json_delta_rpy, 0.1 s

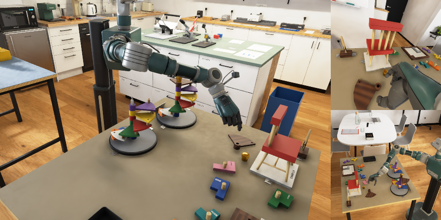R 669 -360 114, 33 18 -93, 46 -89 -1, 36, tips 15 11 124, 15 81 126, 7 43 74, -10 40 66, -21 39 60. Base. Camera 534 -1244 623, -16 86 -48, 98 21 4

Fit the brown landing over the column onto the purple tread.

{"arm": {"position": {"x": 5.5, "y": -4.1, "z": -14.7}, "rotation": {"roll": 0.3, "pitch": -0.7, "yaw": 1.9}, "grip": 0.38}}
